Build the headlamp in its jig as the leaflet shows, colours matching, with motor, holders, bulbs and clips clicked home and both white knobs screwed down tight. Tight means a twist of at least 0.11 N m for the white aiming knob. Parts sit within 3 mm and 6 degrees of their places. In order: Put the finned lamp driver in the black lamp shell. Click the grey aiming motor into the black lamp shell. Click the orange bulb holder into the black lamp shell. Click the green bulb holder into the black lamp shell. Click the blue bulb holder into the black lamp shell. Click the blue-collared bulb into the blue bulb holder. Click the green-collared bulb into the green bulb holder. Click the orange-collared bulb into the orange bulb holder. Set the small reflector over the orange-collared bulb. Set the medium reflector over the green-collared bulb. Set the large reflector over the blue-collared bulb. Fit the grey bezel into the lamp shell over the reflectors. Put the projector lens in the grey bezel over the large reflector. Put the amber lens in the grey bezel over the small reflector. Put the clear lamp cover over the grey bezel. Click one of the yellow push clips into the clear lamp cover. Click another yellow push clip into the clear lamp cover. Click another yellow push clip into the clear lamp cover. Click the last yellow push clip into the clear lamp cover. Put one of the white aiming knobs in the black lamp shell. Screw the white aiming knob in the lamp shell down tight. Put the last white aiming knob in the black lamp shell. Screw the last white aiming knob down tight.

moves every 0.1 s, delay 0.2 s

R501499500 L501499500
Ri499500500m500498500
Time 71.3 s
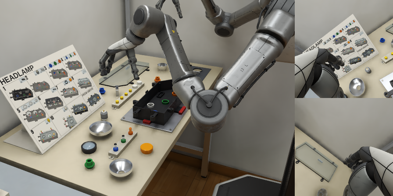C528 R527593652500600500408500539104t509490633i525612635m507613635r489613631e604609661 L475611504500600500592500461104t509510633i525388635m506387635r489387631e541611435

Ri497500500m499479498r500489501
Ri494500500m498453484r499455493
Ri493500499m500442458r499437468
Rm501460454r500448443
Rm502484468r500477450
Rm501496488r501495478
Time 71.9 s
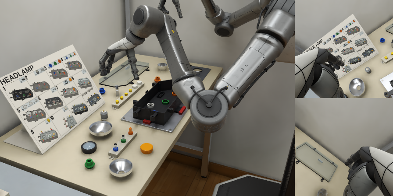C528 R527593652500600500408500539075t509490633i517612634m506550597r488547598e604609661 L475611503500600500592500461104t509510633i525388635m506387635r489387631e541611435

Rm500499493r501500493
Rm500500495
hold
hold
hold
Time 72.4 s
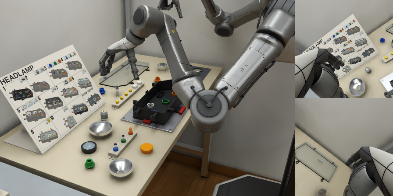C528 R527593652500600500408500539074t509490633i517612634m507547580r489543572e604609661 L475611503500600500592500461104t509510633i525388635m506387635r489387631e541611435

hold
Lr499514501
Lr499542493
Li501500500r500564464
Lr501550446
Lr502524455
hold
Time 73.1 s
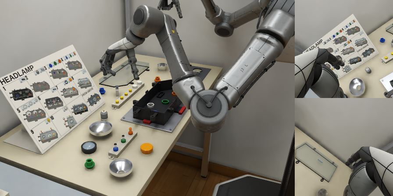C528 R527593652500600500408500539074t509490633i517612634m507547580r489543572e604609661 L475611503500600500592500461104t509510633i526388635m506387635r488453597e541611435

Lr501501493
Lr500500495
Lr500499496
hold
R502499500 L502498500
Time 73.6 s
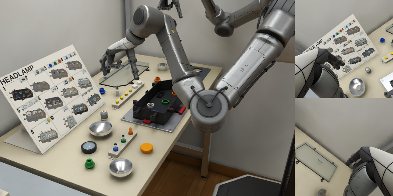C528 R527593652500600500408500539074t509490633i517612634m507547580r489543572e604609661 L475611503500600500592500461104t509510633i526388635m506387635r489457572e541611435

R502495500e500496500 L502494500e499496501
R502487500e500488500 L501487500e499488501
R501479500e499480500 L501479500e498480502
R502473500e497475500 L502473500e497476502
R502472500e497475500 L502471500e496475502
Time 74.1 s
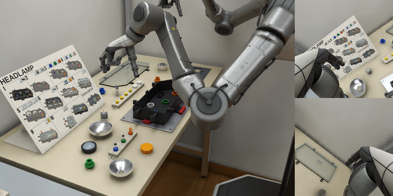C528 R527590652500600500408500539074t509490633i517612634m507547580r489543572e604607661 L475607503500600500592500461104t509510633i526388635m506387635r489456572e541609435

R501474500e498476500 L501473500e497476502
R501477500e499477500 L501477500e499478502
R501478500e500478500 L501478501e499478501
R502478500e500478500 L502478501e499478501
R502481500e502481499 L502481500e501480501
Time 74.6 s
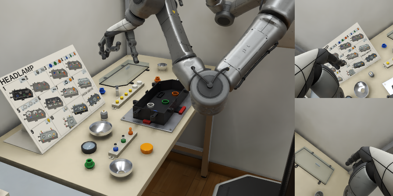C528 R527576652500600500408500539074t509490633i517612634m507547580r489543572e603592661 L475593503500600500592500461104t509510633i526388635m506387635r489456572e541594436

R502488500e503487499 L502489500e502487501
R501496500 L501496500
hold
hold
hold
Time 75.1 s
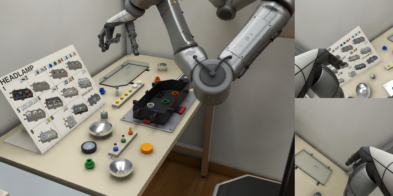C528 R527571652500600500408500539074t509490633i517612634m507547580r489543572e604587661 L475588504500600500592500461104t509510633i526388635m506387635r489456572e541589435

hold
hold
hold
hold
B502505500
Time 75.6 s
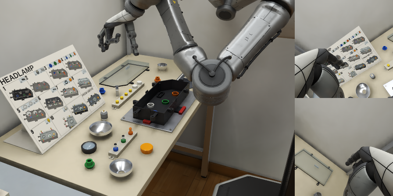C528 R527571652500600500408500539074t509490633i517612634m507547580r489543572e604587661 L475588503500600500592500461104t509510633i526388635m506387635r489456572e541589435

B506514499
B511524498
B515532498
B518540497
B522548497
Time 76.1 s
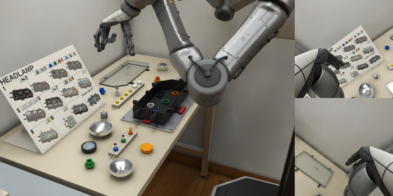C528 R521571646500600500408500540074t509490633i517612634m507547580r489543572e598587655 L469588499500600500592500461104t509510633i526388635m506387635r489456572e534589429

B525554496
B527559496
B528562496
B529565496
B530566495
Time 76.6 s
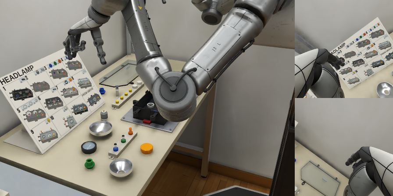C528 R501571629500600500409500541074t509490633i517612634m507547580r489543572e582587640 L448588482500600500591500459104t509510633i526388635m506387635r489456572e515589415

B530566495
B529563496
B527560496
B525555496
B522549497
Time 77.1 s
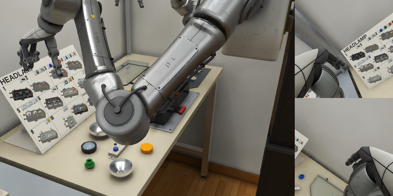C528 R473571604500600500409500542074t509490633i517612634m507547580r489543572e551587611 L417589458500600500591500458104t509510633i526388635m506387635r489456572e481589388

B519542497
B515534497
B512526498
B508517499
hold
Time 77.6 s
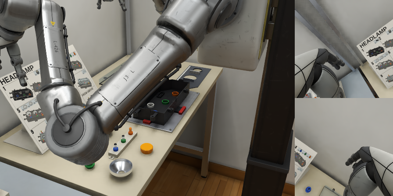C528 R458571591500600500410500543074t509490633i517612634m507547580r489543572e538587599 L401589446500600500590500457104t509510633i526388635m506387635r489456572e465589376

hold
hold
hold
hold
hold
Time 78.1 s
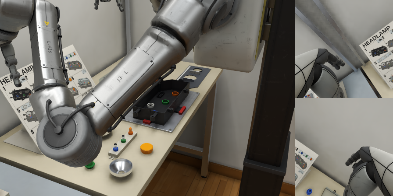C528 R457571590500600500410500543074t509490633i517612634m507547580r489543572e535587596 L399588445500600500590500457104t509510633i526388635m506387635r489456572e461589373

hold
hold
R503499501 L503498501
hold
hold
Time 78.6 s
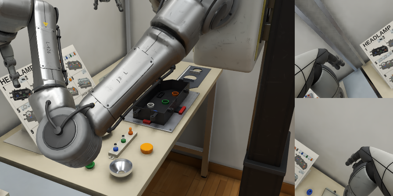C528 R456571590500600500410500543074t509490633i517612634m507547580r489543572e534587596 L398588444500600500590500457104t509510633i526388635m506387635r489456572e461589373

hold
R502507500500494500500t501504501i500492502e511499507 L505504506500504500500t501496501i500503501m500502500
R502516499500488500500t501507501i499489502e525499514 L510509513500508500500t501493501i500506501m500506500
R504527500500480501500t502510500i500487501e538498520 L516516523500513500500t502490500i500509500m500509500
R504534500500474501500t502510500i500489500e540502516 L521521531500518500500t502490500i500510500m500510500
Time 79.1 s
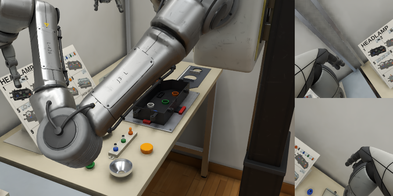C528 R456574590501600500407501536066t509494634i516605636m507547580r489543572e539586599 L400590447500600500588500452099t509506634i526391636m506390635r489456572e462590374

R504539500499471501500t502510500i500490500e535508507 L524526536500521500500t502490500i500509499m500510500
R503540499499470501500t502510500i500496500 L525528538501523500500t502490500i500509500m500510500
R503542498499470501500t502510500i500496500 L525531539501524500500t502490500i500510500m500511500
R503542498499469501500t501504500i500496500 L525531539501524500500t502490500i500511500m500511500
R503541498499469501500t501503500 L526530539501524500500t502490500i500511500m500511500
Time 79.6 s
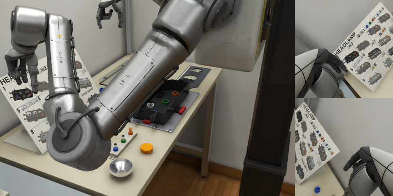C528 R457594589501600500401501487044t512510634i516592636m507547580r489543572e556589603 L411604465500600499564500424067t512490634i526407636m506406635r489456572e465596378

R503540498500469501500t500508500i500492500m500500499r500500498 L526529539501524500500t500496500i500501500m500502500
R503541498500470500500t500499500i500499500m500499500r500500499e500504498 L526529540501525500500t501483497i499508499m500508498r500500497
R503541498500470500500t500501500i500498500m500499500e494503497 L526530540501525500500t500501500i500503500m500502500r500501500
R503541498499470500500t500498500i500503500m500500501e490502497 L525530539501524500500t499500500i500502500
R503540498500470500500e486499496 L525530539501524500500t499506501i500499500m500500501r500500501
